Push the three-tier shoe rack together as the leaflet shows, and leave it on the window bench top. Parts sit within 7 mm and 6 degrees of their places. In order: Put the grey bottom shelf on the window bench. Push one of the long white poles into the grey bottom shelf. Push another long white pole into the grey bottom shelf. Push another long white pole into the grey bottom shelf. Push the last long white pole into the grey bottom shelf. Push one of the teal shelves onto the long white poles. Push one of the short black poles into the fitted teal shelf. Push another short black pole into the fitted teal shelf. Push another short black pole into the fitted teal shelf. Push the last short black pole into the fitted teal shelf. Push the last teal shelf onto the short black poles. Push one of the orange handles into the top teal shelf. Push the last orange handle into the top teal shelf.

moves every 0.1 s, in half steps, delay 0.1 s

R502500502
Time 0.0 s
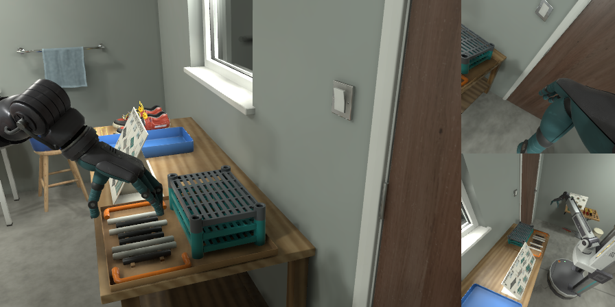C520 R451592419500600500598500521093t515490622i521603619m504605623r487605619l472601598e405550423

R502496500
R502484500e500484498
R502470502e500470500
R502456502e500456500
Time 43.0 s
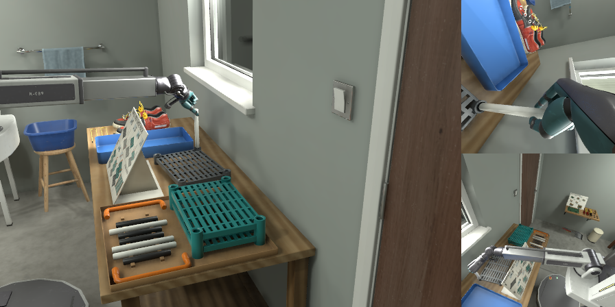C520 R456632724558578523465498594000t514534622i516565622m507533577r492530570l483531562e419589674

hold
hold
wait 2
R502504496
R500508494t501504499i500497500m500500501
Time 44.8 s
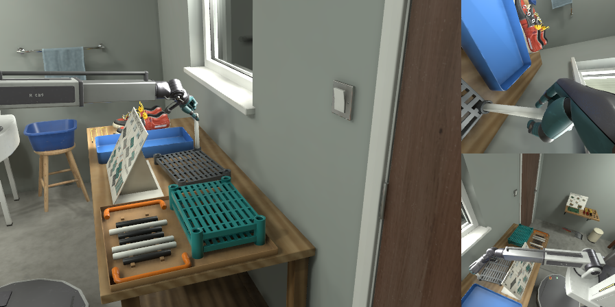C520 R456637723558578523465498594012t515526622i516571623m507535581r491530575l482532567e418592674

R500476496i500499500l500501502
R500460490502500504500m500501502l500501502
R498448480504500508500t500503499i500501500m500501503l500500502
R493444452508500518500i500498500
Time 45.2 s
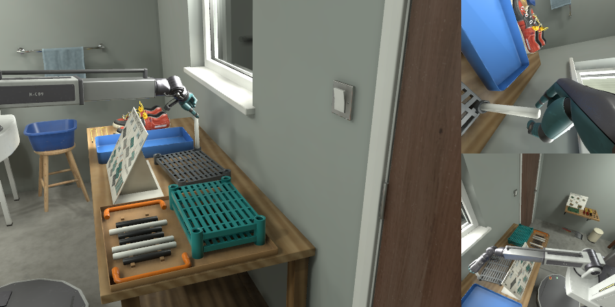C520 R455632723557579523466498594013t515526622i515570623m506536584r492532578l482532569e418588673

R487448424512500530500t500503500m500500502
R483458398516500538500
R481468384519500540500i500498500
R482484378516500536500i500498500
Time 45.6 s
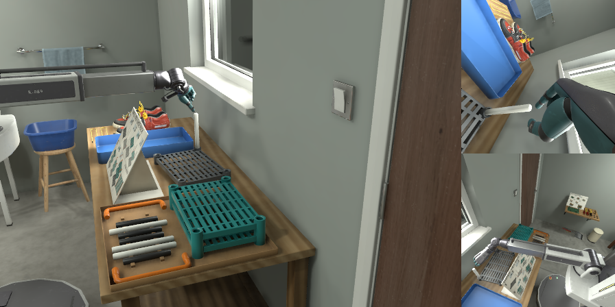C520 R453622711545585528467486593009t515528622i515569623m506537587r492532578l482532571e422580657

R484502380510498526500t500504499m500500499l501500500
R486520380504498516500t501512496i501490498m500499496r500499497l501500497
R488532378500500510500t500499500i500499500m500499500r499500500l501500500
R488538378t500502499i500497499m500499500
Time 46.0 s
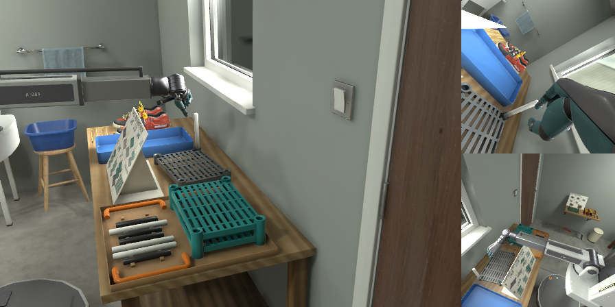C520 R448621683524589537472470591003t515533621i515565623m506536586r492531577l482532570e423582632

R488540378498500504500t501505498i501494499m500499498r500499497l501500498
R488540378498498504500t500496501i500502500m500501501r500500501l500501501
R490540378496498504500t500500501i500502500m500501501r500499500
R490540380t499492502i499506501r500500502
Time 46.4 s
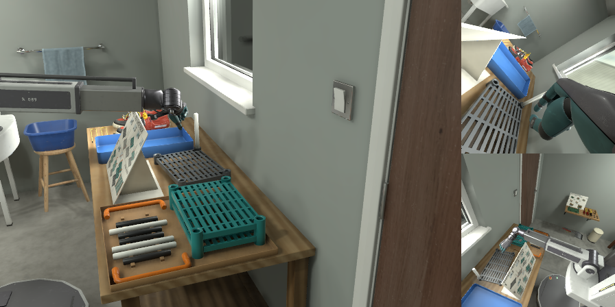C520 R445629657522590537473469591000t516537620i516560622m506535584r491531576l482532568e421588610

R488540380496500504500
R488540380
R490542380494498502500i500501500
R491544384490498498500
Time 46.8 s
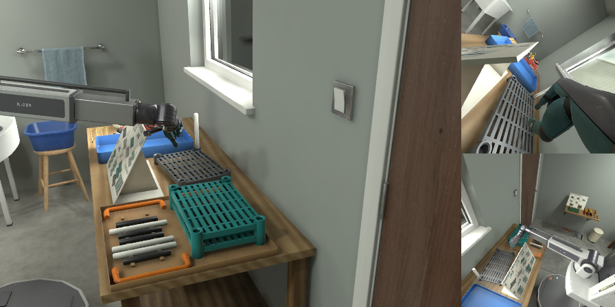C520 R442637632520591536473470591007t515529622i515566623m506536586r491531578l482533570e419595589

R490548382486498496500
R491550384484498496500
R493548386484496494500
R491550386484496494500
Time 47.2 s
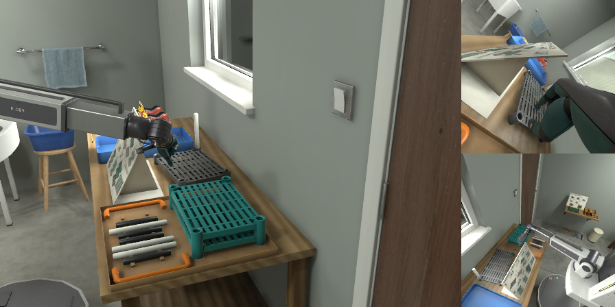C520 R440645610521593530471476593007t515529622i515566622m506536586r491531578l482533570e417600570

R491550386484498494500
R493548386484498494500
R493550386484498494500
R493552392484498496500
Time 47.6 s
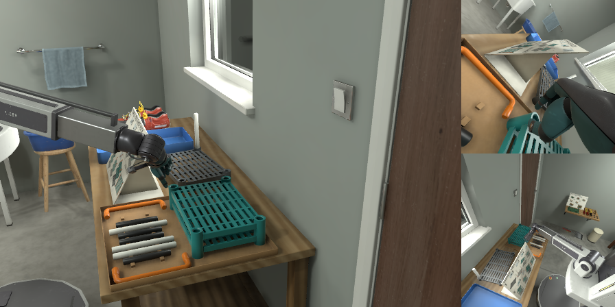C520 R438657582526595520468489594007t515529622i515566622m506536586r491531578l482533570e414605553

R493554402486498496500
R495556426490498496500
R497558454492498498500
R500546480
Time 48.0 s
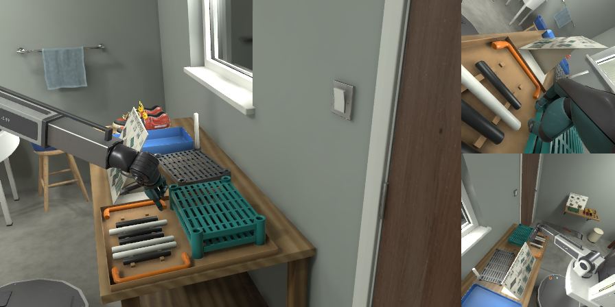C520 R436668562529595513467498594007t515529622i515566622m506536586r491531578l482533570e412613539

R500532494
R500516500
hold
hold
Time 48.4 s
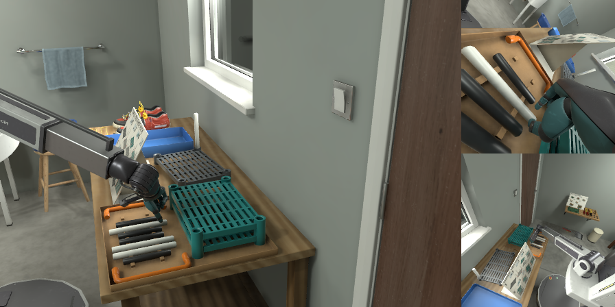C520 R436675559529595511466500594007t515529622i515566622m506536586r491531578l482533570e413619537

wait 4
R502502502
hold
hold
hold
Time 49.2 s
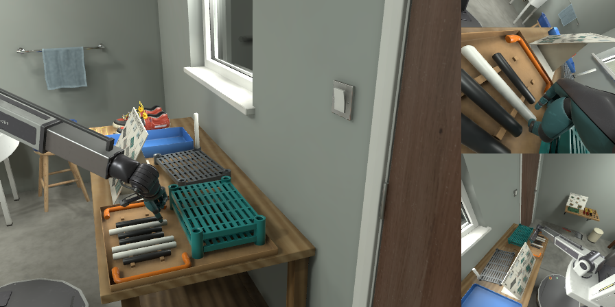C520 R436675559529595510466500594007t515529622i515566622m506536586r491531578l482533570e413619538

R500504502
R502510502500502500500
R502514502
R500518502
R500520502
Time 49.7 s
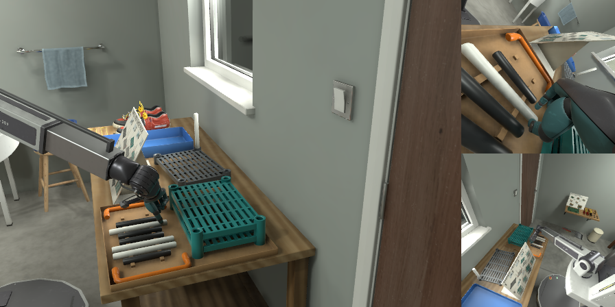C520 R436677560529595510467500594007t515529622i515566622m506536586r491531578l482533570e413620538

R502520500
R502514500
R502508500
R500504500
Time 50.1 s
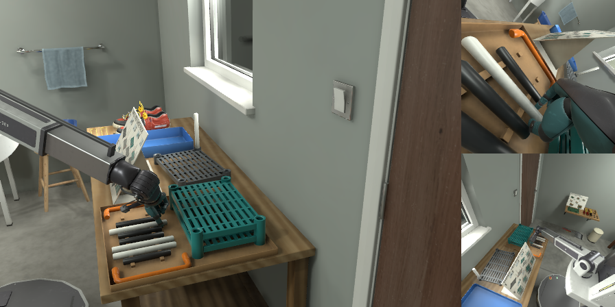C520 R436681560529595510467500594007t514529622i515566622m506536586r491531578l482533570e413624538

Rt501501501i500503501
Rt501504500i500500501
Ri500499500
Rt501505500i500495499
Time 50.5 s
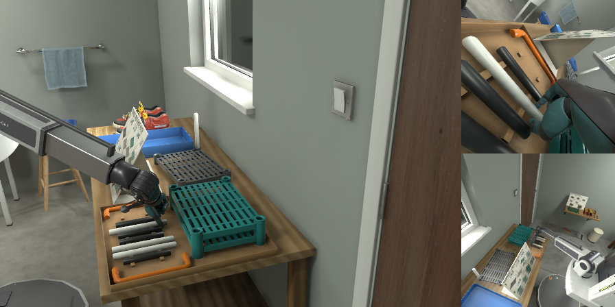C520 R436681560529595510467500594007t514530622i515567623m506536586r491531578l482533570e413624538

Ri500495499
Rt502505500i500498500
Rt502502499i500503500
Rt502504498i500499500m500499497r500500497l501499498
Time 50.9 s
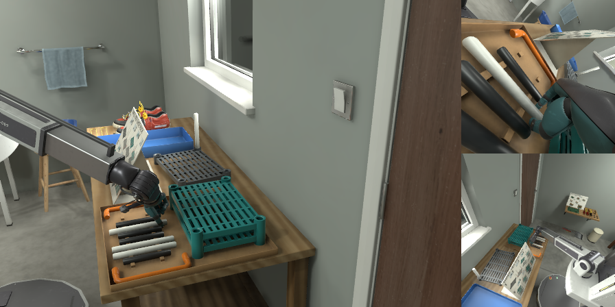C520 R436681560529595510467500594004t513532622i515565623m506536586r491531578l482533570e413624538

Rm500498496r500499496l501499497
R502496502t502506499i500496500m500498496r500499496l501499496
R502484502m500498496r500499496l501499496
R502462500m500499496r500499496
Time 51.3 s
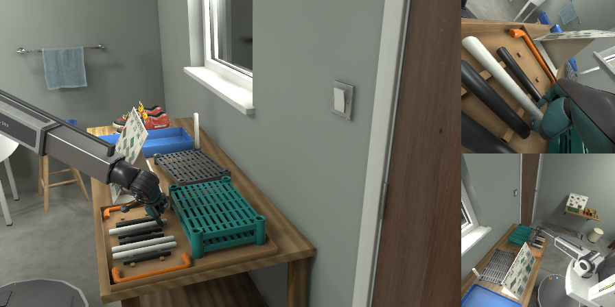C520 R436681560529595510467500594002t514533621i515565623m506535583r492530575l482532567e413623538

R500440500r500499496
R500422500t500505499r500500497l501500499
R500416500m500500499
R502412500
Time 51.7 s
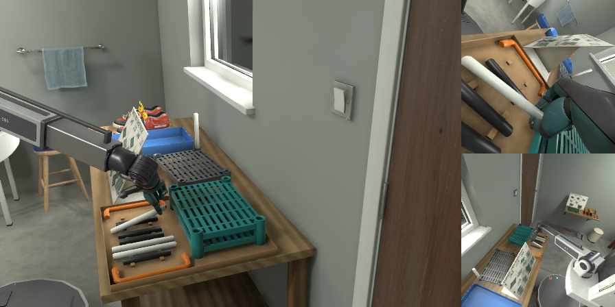C520 R436666560529595510467500594001t515534622i515565623m506534579r492530572l483531564e412613538

R502412500
R500412502
R500412502
R502414500
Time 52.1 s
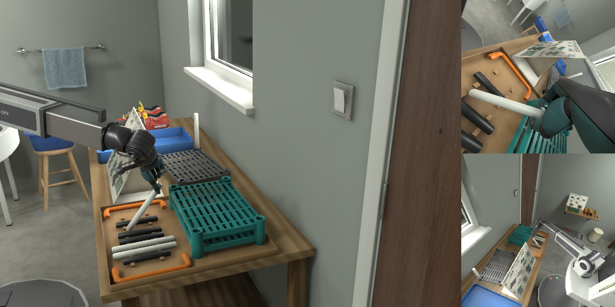C520 R436650560529595510467500594001t514534622i515565623m506534579r492530571l483531564e411597538

R502420500
R502438500
R502460500
R502480500
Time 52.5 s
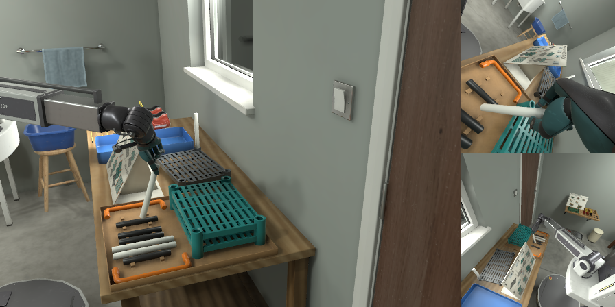C520 R436632560529595510467500594001t514534622i515565623m506534579r492530571l483531564e411582539

hold
hold
hold
hold
